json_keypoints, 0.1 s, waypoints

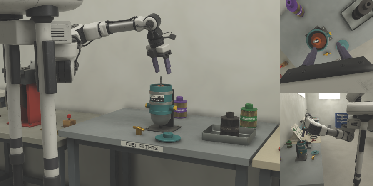R 733 -22 289, 30 2 -95, 2 -100 -1, 66. Base. Camera -426 -1352 466, 60 78 -16, 79 -61 0
{"arm": {"points": [696.8, -24.3, 403.3, 731.6, 20.8, 289.4, 733.7, -64.7, 288.3]}, "base": [0.0, 0.0, 0.000]}

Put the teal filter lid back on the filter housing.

{"arm": {"points": [656.2, -94.5, 353.5, 689.7, -48.6, 239.4, 693.6, -134.0, 238.3]}, "base": [-0.1, 0.0, 0.000]}
